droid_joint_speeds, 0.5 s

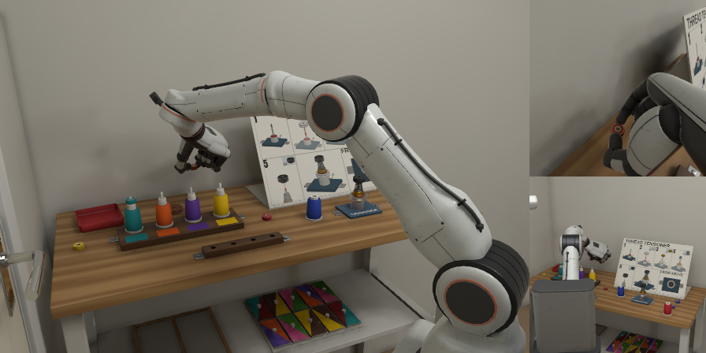R joints 0 40 63 -66 71 104, 864 -142 958, 51 -4 -86, -9 -100 -1, 8, tips 25 45 154, 25 86 156, 9 63 90, -14 59 80, -31 59 73. Torso joints 386. Base. Camera -62 684 1378, 59 -73 -34, -78 -62 -2

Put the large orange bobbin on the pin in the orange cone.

[-0.21, -0.23, 0.20, -0.08, 0.18, 0.06, 1.00, 0.000, 0.010, -0.004, 0.001, -0.006, -0.004, 0.000, 0.001, -0.002, 0.001, 0.003, -0.002, 0.000, 0.000, 0.000, 0.000, 0.000, 0.000, 0.000]
